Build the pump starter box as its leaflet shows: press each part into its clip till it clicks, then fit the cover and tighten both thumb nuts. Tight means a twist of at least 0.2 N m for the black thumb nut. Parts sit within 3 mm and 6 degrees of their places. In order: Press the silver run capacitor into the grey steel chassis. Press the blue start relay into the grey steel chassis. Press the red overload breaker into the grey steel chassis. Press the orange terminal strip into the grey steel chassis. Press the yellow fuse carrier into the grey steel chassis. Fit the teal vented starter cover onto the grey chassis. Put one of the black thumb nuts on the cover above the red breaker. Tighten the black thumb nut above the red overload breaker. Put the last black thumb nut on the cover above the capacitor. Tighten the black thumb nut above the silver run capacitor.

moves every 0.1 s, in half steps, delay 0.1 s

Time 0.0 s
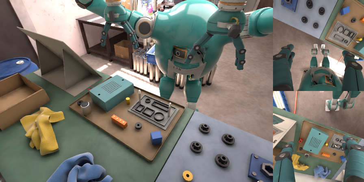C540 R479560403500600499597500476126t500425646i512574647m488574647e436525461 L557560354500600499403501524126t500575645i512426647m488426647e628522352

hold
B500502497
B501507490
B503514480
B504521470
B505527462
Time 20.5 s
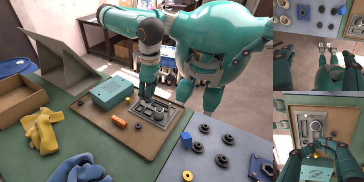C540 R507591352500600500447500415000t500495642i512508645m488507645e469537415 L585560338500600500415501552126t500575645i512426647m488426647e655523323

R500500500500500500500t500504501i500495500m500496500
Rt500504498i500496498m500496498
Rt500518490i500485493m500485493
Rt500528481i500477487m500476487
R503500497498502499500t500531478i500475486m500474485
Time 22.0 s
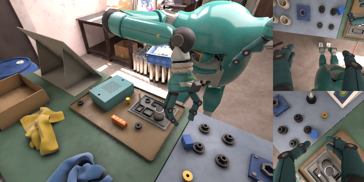C540 R535596325505587450402495481042t500470645i512528646m488529647e476544403 L585560338500600499415501552126t500575645i512426647m488426647e655523323

R517530490487512490500t500501501m500499500
R505512498495504496500
hold
hold
hold
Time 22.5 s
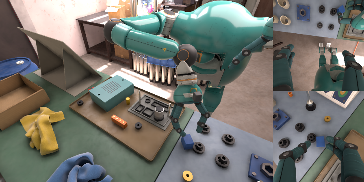C540 R538601322506582443401500489040t500471646i512528646m488528647e476548402 L585560338500600499415501552126t500575645i512426647m488426647e655523323

hold
R495514496
R491528494e501512498
R493534495e501510498
R497532497500498500500e501512498
R499530497e502522496
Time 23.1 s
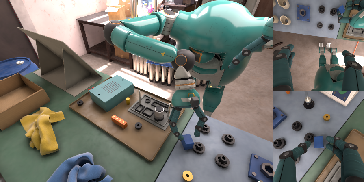C540 R537607321506582443401500489040t500471646i512528646m488528647e476550402 L585560338500600500415501552126t500575645i512426647m488426647e655523323

R501526498e502520496
R501516498e501510498
R501504498
R500500500
hold
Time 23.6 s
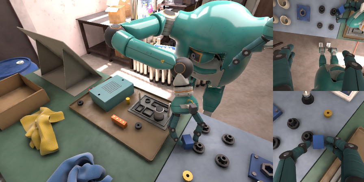C540 R537611320507582443401500489040t500471646i512528646m488528647e476553401 L585559338500600499415501552126t500575645i512426647m488426647e655523324

hold
Rt500505500i500496500m500495500
Ri500495500
Rt500505500m500495500
Rt500505500i500495500m500495500
Ri500495500m500496500
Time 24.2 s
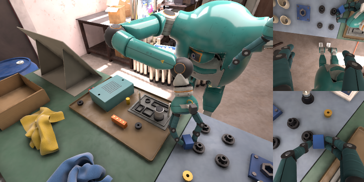C540 R537611321507582443401500489032t500476646i512524646m488524647e476553401 L585560338500600500415501552126t500575645i512426647m488426647e655523323

Rt500504499i500497500m500497499
R500496500t500511496i500493498m500492497
R500474500t500515494i500490496m500489496
R496454498t500512495i500491497m500491497
R487452501504496510500t500511496m500490497
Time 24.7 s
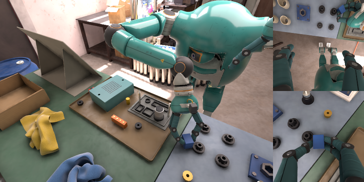C540 R537608321507582443401500488023t500480645i512521646m488520646e476550402 L585560338500600500415501552126t500575645i512426647m488426647e655523323

R475466503510490523500t500512496i500491497
R473480502518480540500t500513496i500490497m500489497e527450481
R473490502529470555500
R467494502539462563500
R458498502545460566500
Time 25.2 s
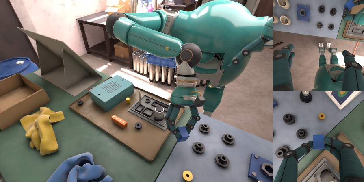C540 R531601321490588454407475473023t500480645i512520646m488520646e482541398 L585559338500600499415501552126t500575645i512426647m488426647e655523324

R451498504549458565500t500511496i500492497m500491497
R451498504554458563500t500510497i500493498m500492498e573476458
R454500503560460559500t500509497
R454500503564462554500
R455502503566466551500t500508497i500494498m500493498
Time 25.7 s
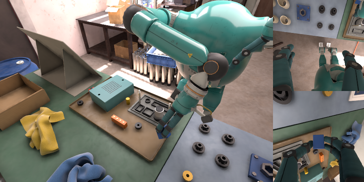C540 R516601323445583489454459421023t500480645i512521646m488520646e504535385 L585560338501600499415501552126t500575645i512426647m488426647e655523323

R460504503567470547500
R473504502560476537500e570526472
R482508501549482529500e563518478
R480524501528488516500e538514487
R480542502511496505500e506522496
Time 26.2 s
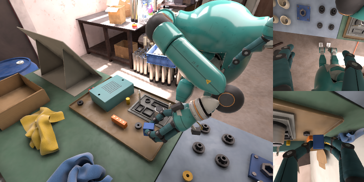C540 R507602325420559512484498401024t500480645i512521646m488520646e520541378 L585560338500600499415501552126t500575645i512426647m488426647e655523323

R484544502
R495536502500500500500
R500520500
hold
hold
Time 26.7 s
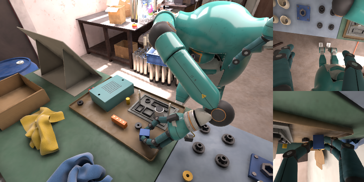C540 R504611325419558513485500401024t500480645i512521646m488520646e520546377 L585560338500600499415501552126t500575645i512426647m488426647e654524323

hold
hold
R500502500
R500506500
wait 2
Rt500506498i500495499m500494498
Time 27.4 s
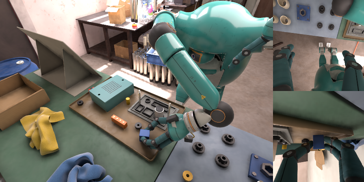C540 R504611325419558513485500401025t500479645i512521646m488521647e520546377 L585560338500600499415501552126t500575645i512426647m488426647e655524323

Rt500502500i500498500m500498500
Rt500499500i500501500m500501500
Rt500498500i500502500m500502500
Rt500497500i500503500m500503500
Rt500496500i500504500m500504500
Rt500493500i500506500m500507500
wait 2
Rt500498500
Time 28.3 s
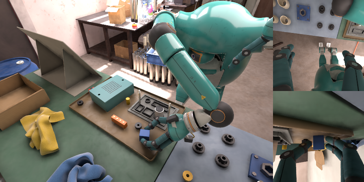C540 R504612325419558513485500401040t500471645i512528646m488528647e520546377 L585560338500600499415501552126t500575645i512426647m488426647e655524323

R500500500499500497500
R497496501497500481500
R493494501494500461500
R488492502492500441500
R488490502489500426500e393466551
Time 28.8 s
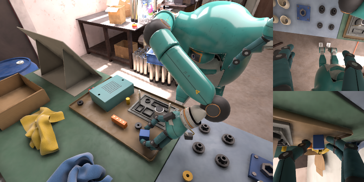C540 R504611325432573510485500401042t500470645i512529646m488529647e507541382 L585560338500600500415501552126t500575645i512426647m488426647e655524323

R488488502487502421500
R488488502489502422500
R487494501490500433500
R489494500491500449500
R496498500494500472500
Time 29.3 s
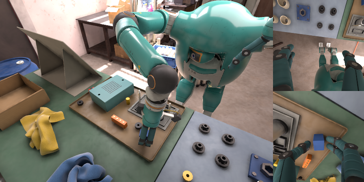C540 R502609325487599502484500401042t500470645i512529646m488529647e486541394 L585560338500600500415501552126t500575645i512426647m488426647e655523323

hold
R500500500501500498500
hold
hold
hold
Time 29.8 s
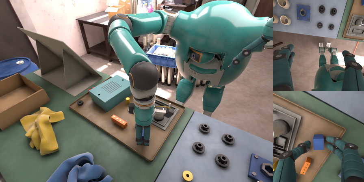C540 R502608325500600500484500401042t500470645i512529646m488529647e482543397 L585560338500600499415501552126t500575645i512426647m488426647e655523323

R500502500500502500500t500505500i500496500m500495500
R498502499
R498500499500502500500t500505500i500496500m500495500
Rt500505500i500496500m500495500
R500500500t500505500i500496500m500495500
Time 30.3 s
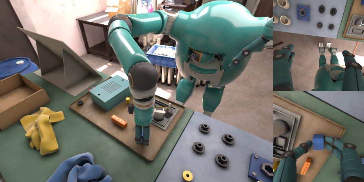C540 R501609325500600500483500401031t500476645i512524646m488524647e482543397 L585560338500600499415501552126t500575645i512426647m488426647e655523323

Rt500505500i500496500m500495500
Rt500505500i500496500m500495500
R499496502t500499500i500496500m500499500
R501478507500502500500t500507498i500496499m500494498
R504456517500508500500t500521491i500486495m500484494
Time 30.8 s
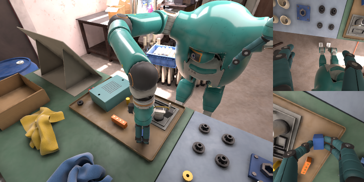C540 R502607326500600500482500402025t500478646i512521647m488521647e482542398 L585560338500600500415501552126t500575645i512426647m488426647e655523323

R510440545500522500500t500534482i500477490m500475489e479452535
R516436578500534500500t500535480i500474488m500472487
R518438600500544500500i500473488m500471487
R518452604501546498500
R517498587503538499500
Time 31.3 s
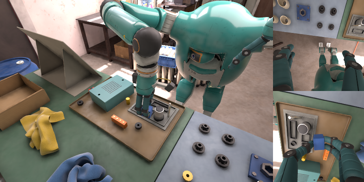C540 R505591346500600499452499412021t500482644i512520646m488520646e472530414 L585560338500600500415501552126t500575645i512426647m488426647e655524323

R513540564503528499500e477502536
R507558535503516499500e485514516
R502552512e493516501
R499532502
R500510500
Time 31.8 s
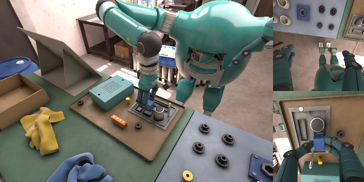C540 R507602355500600500441500419021t500482644i512520646m488520646e469532418 L585560338500600500415501552126t500575645i512426647m488426647e655523323

hold
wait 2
R501506498
R501512498500502500500
R500510500
R500506500
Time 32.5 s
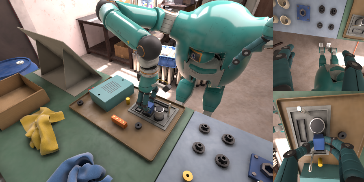C540 R507604355500600500441500419021t500482644i512520646m488520646e469533417 L585560338500600500415501552126t500575645i512426647m488426647e655523323

R500508500
R500512500
R500514500
R502518501t500532482i500472487
R502522501
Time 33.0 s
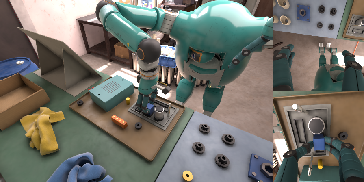C540 R507606355500600500441500420021t500482644i512520646m488520646e469534417 L585560338500600499415501552126t500575645i512426647m488426647e655523323

R500526500
R500532500
R503532499t500533481i500473488
R503534499
R500538500
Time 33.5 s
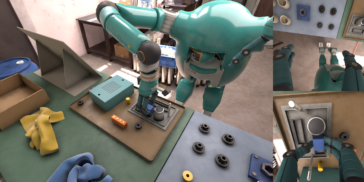C540 R507608355500600499440499420021t500481644i512519645m488519646e468535417 L585559339500600499415501552126t500575645i512426647m488426647e655523323

hold
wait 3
R503528499
R503520499
R503514499
R503508499
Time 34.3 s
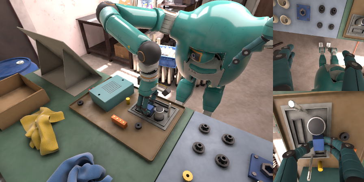C540 R507608355500600499440499420021t500481644i512519645m488519645e468535417 L585560338500600499415501552126t500575645i512426647m488426647e655523323

R503508499
R503508499
hold
hold
R503500499
R503494499
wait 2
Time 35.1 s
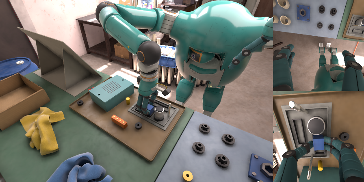C540 R507607355500600500441500420021t500481644i512519645m488519646e468535417 L585560338500600500415501552126t500575645i512426647m488426647e655523323

hold
Rt500518493i500486496m500485495
Rt500499500i500499500m500499500
Rt500499500i500501500m500501500
R502496501t500498500i500502500m500502500
Rt500498499i500502499m500502499
R500498500
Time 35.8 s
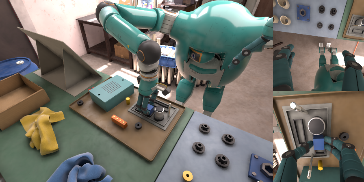C540 R507607355500600500441500420027t500478644i512522646m488522647e468535417 L585560338500600499415501552126t500575645i512426647m488426647e655523323

Rt500499500
hold
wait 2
R500486500t500498501i500501501m500502501
R500462500i500502501e504478506
R486438507500502500500t500498501e500466522
